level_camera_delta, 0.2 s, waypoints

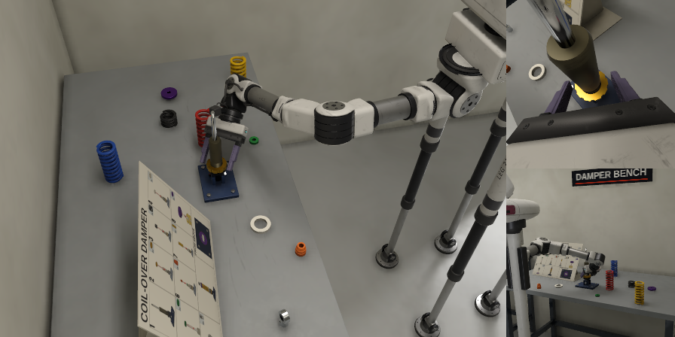R -104 1074 1022, -28 64 -72, -93 0 37, 72. Base. Camera 1937, 0 73 68, 100 0 0

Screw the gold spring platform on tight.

R500498500500462500500 B500500500
